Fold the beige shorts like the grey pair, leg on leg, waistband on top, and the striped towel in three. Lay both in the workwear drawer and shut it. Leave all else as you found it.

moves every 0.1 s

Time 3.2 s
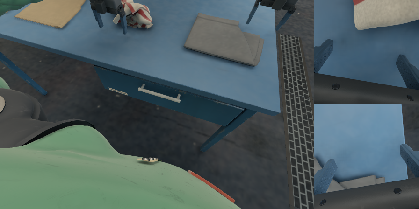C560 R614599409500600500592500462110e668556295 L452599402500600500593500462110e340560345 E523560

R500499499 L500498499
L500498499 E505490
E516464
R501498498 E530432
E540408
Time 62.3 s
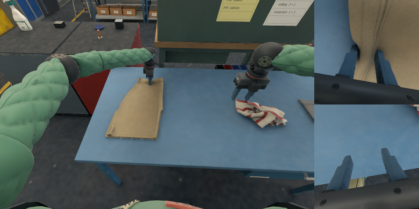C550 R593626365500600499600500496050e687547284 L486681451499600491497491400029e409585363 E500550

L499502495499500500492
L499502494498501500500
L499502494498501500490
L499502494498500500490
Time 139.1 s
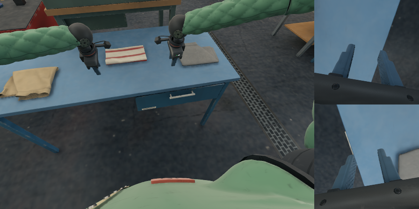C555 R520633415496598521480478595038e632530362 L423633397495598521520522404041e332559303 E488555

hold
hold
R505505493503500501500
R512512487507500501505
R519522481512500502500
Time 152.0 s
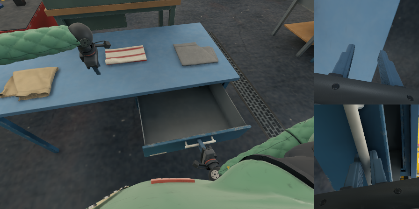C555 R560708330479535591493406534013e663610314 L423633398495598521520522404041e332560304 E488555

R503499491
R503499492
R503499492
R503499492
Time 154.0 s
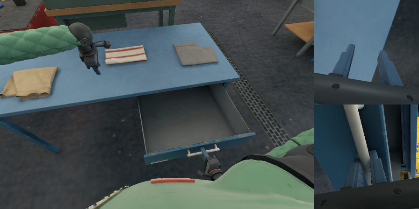C555 R563707319479535591493406534013e666612308 L423633398495598521520522404041e332560304 E488555

hold
R500499499
hold
hold
hold
R500499499500500500500
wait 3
R500499499500500500522
hold
hold
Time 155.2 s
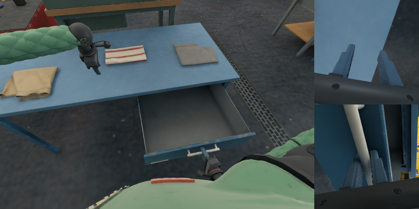C555 R563708319480535591493406535026e666612308 L423633398495598521520522404041e332560304 E488555

hold
hold
hold
R502495488501501500503
R504491477501501499505
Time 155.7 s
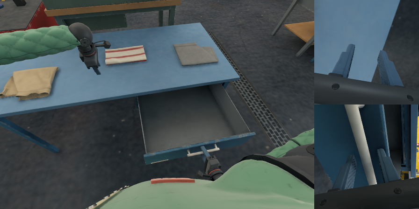C555 R563707317480535592493406534038e666612307 L423633398495598521520522404041e332560304 E488555

R506483478496500498500
R507473488492500498500e517472496
R509462501488500497500e524454496
R508458511485500497500e527445493
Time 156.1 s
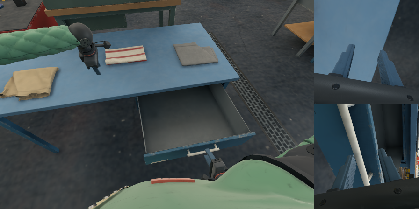C555 R567697312482545587490411544040e672602304 L423633398495598521520522404041e332560305 E488555

R505463517484501498500
R501473520485503500504
R499480527486505502500
R498484535486506503506
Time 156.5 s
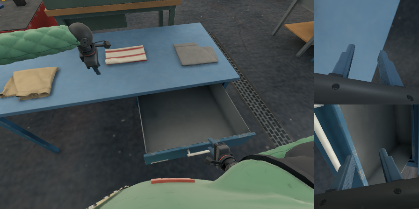C555 R568685322485564576492423563044e680584301 L423633399495598521520522404041e332560305 E488555

R496487542487505502500
R495488545487505502500
R495488549486506503500e497483514
R495488550486506503505e494485518
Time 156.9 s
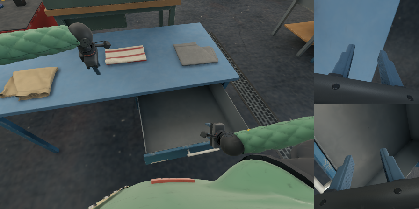C555 R566680340488577563500437578046e681575303 L423633398495598521520522404041e332560304 E488555

R494487548487506502500
R494487544487507502500
R494484542488510503500
R493483539490512503500
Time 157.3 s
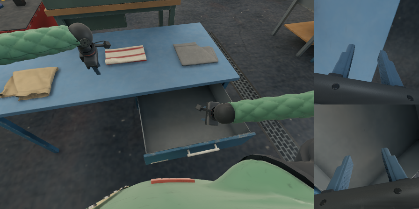C555 R564675360491587548511453587051e679571310 L423633398495598521520522404041e332560304 E488555

R490482538491513502500
R488482538490514502504e482500533
R486482536490514502500e480498535
R485480537491514502506
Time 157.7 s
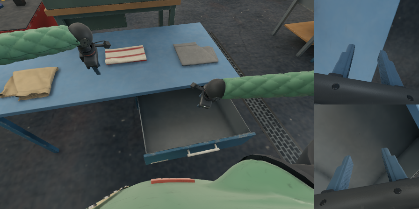C555 R559668376497593536530466589052e673570321 L423633398495598521520522404041e331560304 E488555

R483479535491514502500
R481479534491514503500
R480479533491514503500
R479478534491514502503
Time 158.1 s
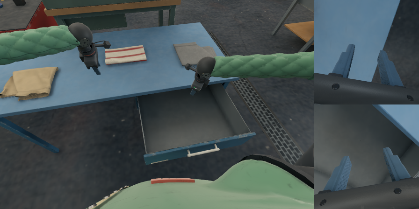C555 R551660391499597524549480585057e664570333 L423633398495598521520522404041e332560304 E488555

R477478533491514502500e470498536
R476477532491513502500
R481481524493510502500
R486486517495508501500
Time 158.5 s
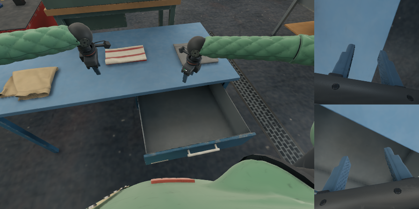C555 R543652404500599511565492576060e655569344 L423633397495598521520521404041e332559303 E488555

R492491508
R497495502
hold
hold
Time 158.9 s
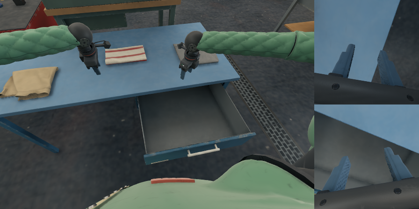C555 R541650407500600509568494573060e652569347 L423633397495598521520522404041e332559303 E488555

hold
B501506500
B502515500
R497498499500500500500 B503526499
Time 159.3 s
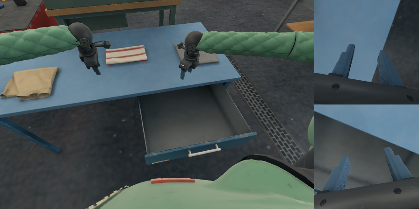C555 R540650407499600509568494574060e650569347 L422633397495598521519522404041e330559303 E488555

B504536500
B505546500
B506552500
B506558500
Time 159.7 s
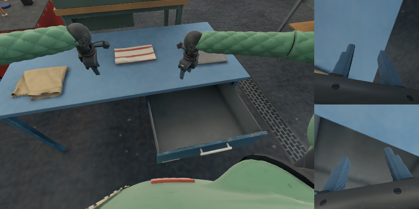C555 R539650407499600509567494574060e651569347 L422633397495598521520522404041e331560302 E488555

B507561501
B507562500
B507560500
B506557501
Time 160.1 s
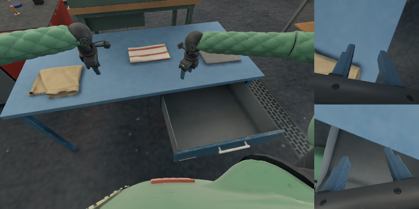C555 R541650407499600509568494573060e652569347 L423633397495598521520522404041e332559303 E488555

B505551501
B505544501
B504534500
B503525500
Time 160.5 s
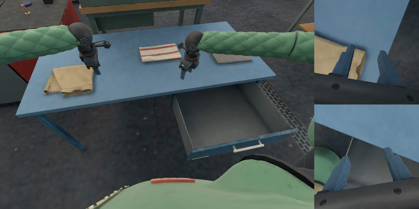C555 R541650407500600509567494574060e654569347 L424633398495598521520522404041e333559304 E488555

B502513500
B502506501
B506508500
B512515499
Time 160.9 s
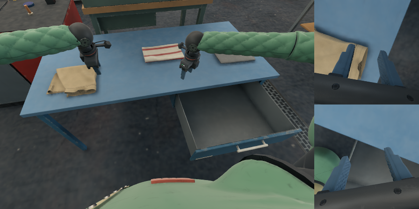C555 R541650407499600509568494573060e651569347 L423632398495598521519522404041e331559304 E488555

B517522499
B522528500
B526533500
B527536500
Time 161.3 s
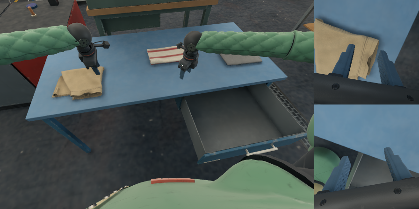C555 R540650407500600509567494574060e651569348 L422633398495598521520521404041e331560303 E488555

B529538500
B529537500
R501498498 B526534500
B523531500
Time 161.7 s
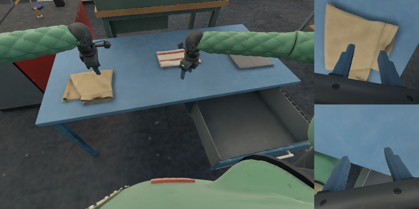C555 R541650407499600509568494574060e653569346 L423633397495598521520522404041e332559303 E488555

B519524500
B514517500
B507509501
hold
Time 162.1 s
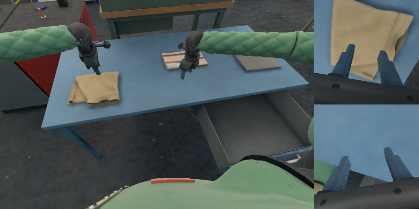C555 R541650406500600509568494573060e654569345 L424633397495598521520521404041e333559302 E488555

hold
hold
hold
hold
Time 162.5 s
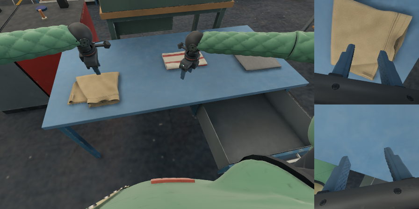C555 R540650407499600509568494573060e652569347 L423633398495598521519522404041e331559304 E488555

hold
hold
hold
R499498500 L500498498
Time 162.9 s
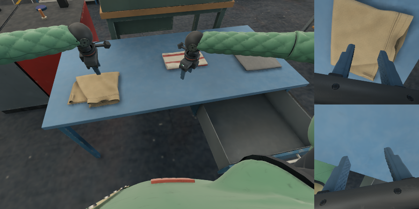C555 R541650407499600509568494574060e653569346 L423633397495598521520522404041e332559303 E488555

R496499509500503500500
R492499520500506499500
R487501533499510499500
R484503543499513498500
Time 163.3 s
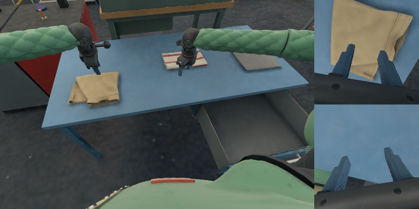C555 R537650415501600508573494568060e646570352 L423633398495598521520522404041e332560304 E488555

R483505546499514498500e459507531
R483506545500515498500e458505530
R484507543500515498500
R484509542500514498500
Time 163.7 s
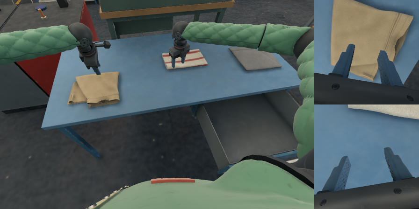C555 R531654434505600506586493551060e632572362 L423633397495598521520522404041e332559303 E488555

R484510542500514498500
R485511542500514499500
R485514542500512499500e450512522
R486518540501510498500e449512520
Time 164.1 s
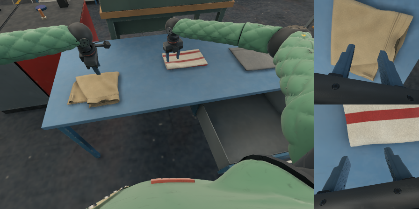C555 R524659453508600503594492533060e615577370 L423633397495598521520522404041e332559303 E488555

R486522539501508498500e445515519
R487525536501507498500
R490522529501506498500
R493517520502504498500
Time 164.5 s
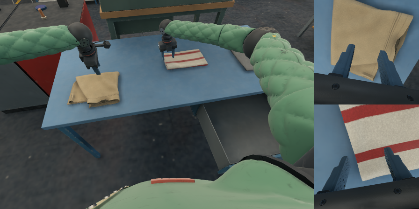C555 R519670468511599501597489523060e597582376 L424633397495598521520522404041e332559302 E488555

R497508511502502499500
R500501502501501500500
hold
hold
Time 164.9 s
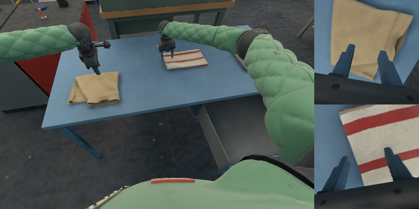C555 R518672471512599502597488520060e593583376 L424633397495598521520522404041e332559302 E488555

R500505500
R500510501
R501512500
R502511499
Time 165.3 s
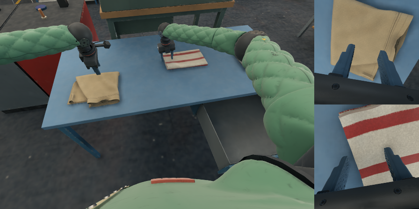C555 R518676471512599502597488520060e592585376 L423633397495598521520522404041e332559302 E488555

R501506499
hold
hold
hold
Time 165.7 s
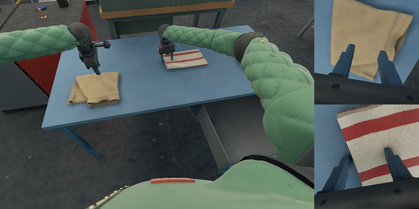C555 R518677471512599503597488520060e591586376 L423633397495598521520522404041e332559302 E488555

R501499499
R501500499
R501501499
R501501499
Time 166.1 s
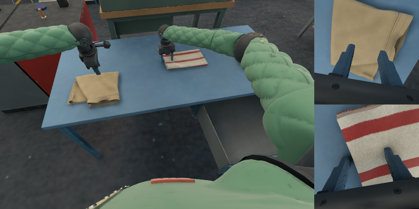C555 R518678471512599503597488520060e591586376 L423633397495598521520522404041e332559302 E488555

R501501499
R501501499
R501501499
R501501499
R501502499
hold
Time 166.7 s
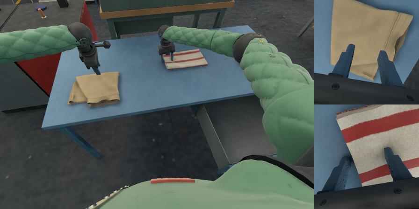C555 R518678472512599503597487520059e591587376 L423633397495598521520522404041e332559303 E488555

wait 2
R502502499500500500493
R503502499
R504502499500500500485
R504502499
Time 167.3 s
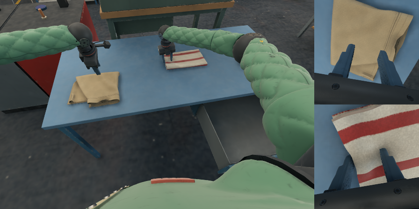C555 R519678472513599503597487520045e591587376 L423633397495598521520522404041e332559303 E488555

R504502499500500500490
R505502499500500500490
R504502499500499499493
R505502499
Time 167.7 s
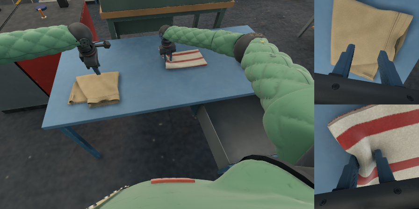C555 R520678472514599503597486521028e591586376 L423633397495598521520522404041e332559303 E488555

R504502499500500499492
R505502499501500498500
R505502499501500498490
R506501499500500498490
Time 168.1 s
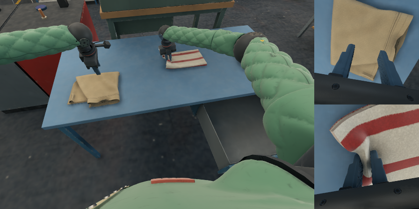C555 R521678472516599504596483521014e591586377 L423633397495598521520522404041e332559303 E488555

R506503499500500498493
R506502500500500497493
R506503499500500496494
R506503499501500496495
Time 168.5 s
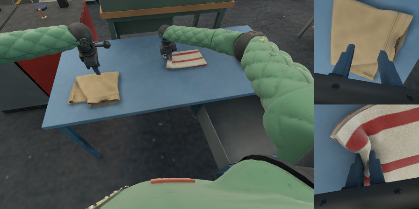C555 R523677473520598505596479521010e591585377 L423633397495598521520522404041e332559303 E488555

R504504499501500496495
R504503498
hold
R502503498
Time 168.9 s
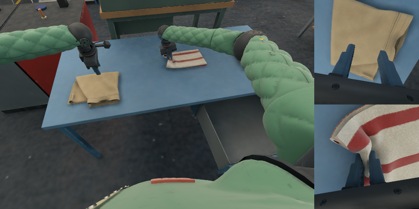C555 R523677473523597506595476520010e590585377 L423633397495598521520522404041e332559303 E488555

R501502498
hold
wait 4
R501495498500500500505
R501491498499500499490
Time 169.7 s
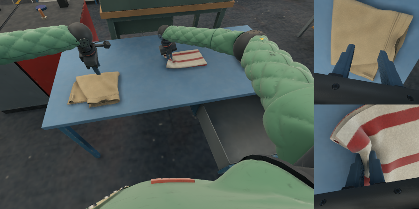C555 R523676473523597506595476520010e591584377 L423633397495598521520522404041e332559303 E488555

R503484498
R503477498
R505472498
R506473499499501500500
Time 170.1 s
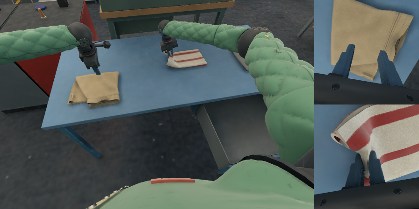C555 R524669472524597505595476520010e594581377 L424633397495598521520522404041e332559302 E488555

R508475499
R509475500500500501500e498491503
R511475500
R513474501500500501500
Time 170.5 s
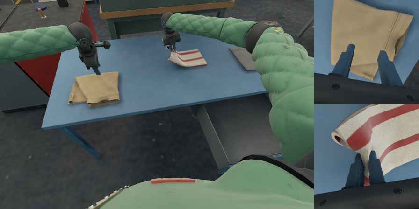C555 R528658473522597505595477520010e599576376 L423633397495598521520522404041e332559302 E488555

R514478500
R515477501499500501500
R512481500
R509486499
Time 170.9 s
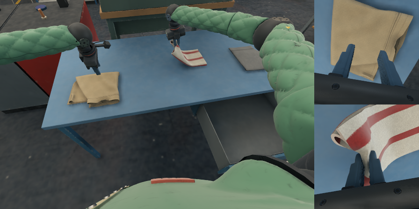C555 R533650473521598503596479520010e604572375 L423633397495598521520522404041e332559302 E488555

R505492499
R502496499
hold
hold
hold
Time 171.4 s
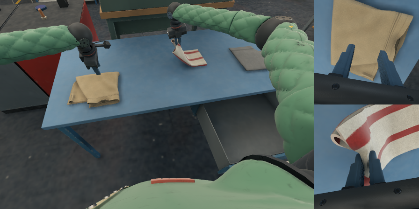C555 R535648473521598503596479520010e605572375 L423633397495598521520522404041e332559302 E488555

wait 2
R503492499500500500508
R507485500500500501506
R511479500e499493501
R514475500500500501490e502489500
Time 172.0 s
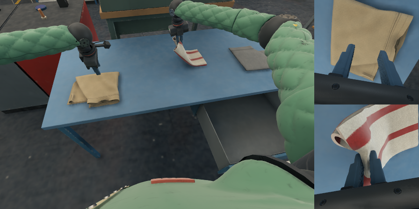C555 R537644473520598503596480520011e608569374 L423633397495598521520522404041e332559302 E488555

R518469501500500502495
R521466500500500502500
R523465500500500502500
R523467500500500503495
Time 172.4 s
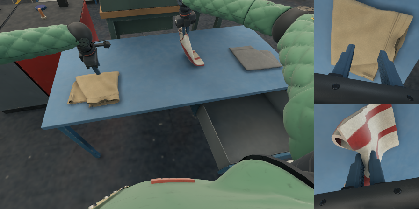C555 R545630474517598504596482520010e615563372 L423632397495598521520522404041e332559302 E488555

R523469500500500503500
R524470500500500502500
R525471497499503502500e507492496
R524473494499505502500e508492495
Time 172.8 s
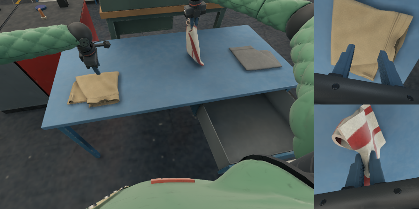C555 R556619474514599503597486519010e623559369 L423633397495598521520522404041e332559302 E488555

R527472489500507502500e513491493
R527473484500507502500
R530473480500508503500
R529477478499508503500
